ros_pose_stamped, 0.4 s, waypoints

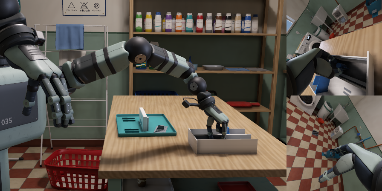R 510 -223 283, 0 0 -100, 100 0 0, 81, tips 13 -10 103, 18 89 104, 3 90 105, -11 90 102. L 539 519 49, -2 -1 -100, -100 5 2, 13, tips 13 -21 104, 13 -56 105, 5 -37 56, -9 -34 51. Base. Camera 936 -590 419, -53 83 -19, 84 54 1
right_pose: {position: {x: 0.5103, y: -0.2226, z: 0.2827}, orientation: {x: -0.707, y: -0.707, z: 0.001, w: 0.000}}
right_gripper: {position: 0.0806}
right_thumb: {thumb_x: 0.0125, thumb_y: -0.0104, thumb_z: 0.1033}
right_index: {index_x: 0.0177, index_y: 0.0890, index_z: 0.1043}
right_middle: {middle_x: 0.0033, middle_y: 0.0896, middle_z: 0.1053}
right_ring: {ring_x: -0.0105, ring_y: 0.0899, ring_z: 0.1022}
left_pose: {position: {x: 0.5393, y: 0.5193, z: 0.0493}, orientation: {x: 0.690, y: -0.724, z: -0.005, w: 0.010}}
left_gripper: {position: 0.0128}
left_thumb: {thumb_x: 0.0129, thumb_y: -0.0212, thumb_z: 0.1044}
left_index: {index_x: 0.0132, index_y: -0.0563, index_z: 0.1054}
left_middle: {middle_x: 0.0055, middle_y: -0.0369, middle_z: 0.0557}
left_ring: {ring_x: -0.0087, ring_y: -0.0335, ring_z: 0.0509}
base: {forward: 0.0000, left: 0.0000, turn_left: 0.000}

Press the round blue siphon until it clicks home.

right_pose: {position: {x: 0.5104, y: -0.2225, z: 0.2826}, orientation: {x: -0.707, y: -0.707, z: 0.001, w: 0.001}}
left_pose: {position: {x: 0.5392, y: 0.5190, z: 0.0663}, orientation: {x: 0.690, y: -0.724, z: -0.005, w: 0.010}}
left_thumb: {thumb_x: 0.0131, thumb_y: -0.0208, thumb_z: 0.1044}
left_index: {index_x: 0.0132, index_y: -0.0570, index_z: 0.1054}
left_middle: {middle_x: 0.0055, middle_y: -0.0362, middle_z: 0.0618}
left_ring: {ring_x: -0.0087, ring_y: -0.0334, ring_z: 0.0553}
base: {forward: 0.0000, left: 0.0001, turn_left: 0.000}
